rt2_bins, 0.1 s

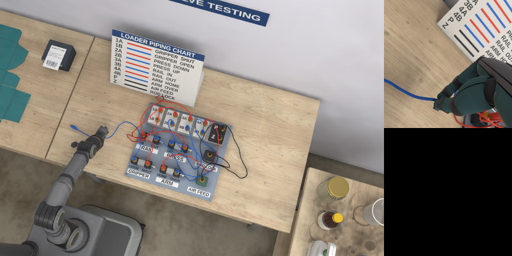R 496 5 82, 0 -1 -100, 100 -7 0, 0, tips 13 32 105, 14 45 106, 5 37 56. Base. Camera 107 -496 1957, 28 7 -96, 30 -95 2

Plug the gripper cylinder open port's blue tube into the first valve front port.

0 127 123 120 125 128 128 255 128 128 128 128 128 128 128 128 128 128 128 128
